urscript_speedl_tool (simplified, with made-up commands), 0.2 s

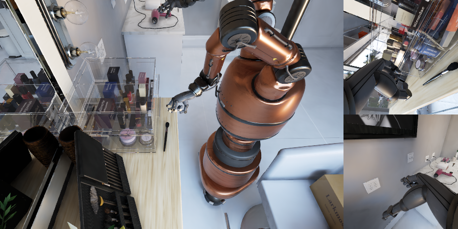R -46 427 1149, -72 62 -33, -44 -4 90, 81, tips 13 -10 103, 18 89 104, 3 90 105, -11 90 102. L 22 632 585, -20 89 -41, 92 32 23, 17, tips 13 -18 90, 14 -61 91, 5 -36 63, -9 -34 56. Camera 779, 0 74 68, 100 -1 0

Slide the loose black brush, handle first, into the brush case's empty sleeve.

right: speedl(in_tool([0.000, 0.000, 0.000, 0.00, 0.00, 0.00]), a=5)
right: rq_move(0)
right: set_thumb([0.000, 0.000, 0.000])
right: set_index([0.000, 0.000, 0.000])
right: set_middle([0.000, 0.000, 0.000])
right: set_ring([0.000, 0.000, 0.000])
left: speedl(in_tool([0.080, 0.020, 0.040, 0.06, -0.17, 0.68]), a=5)
left: rq_move(199)
left: set_thumb([0.000, 0.000, 0.000])
left: set_index([0.000, 0.000, 0.000])
left: set_middle([0.000, 0.000, 0.000])
left: set_ring([0.000, 0.000, 0.000])
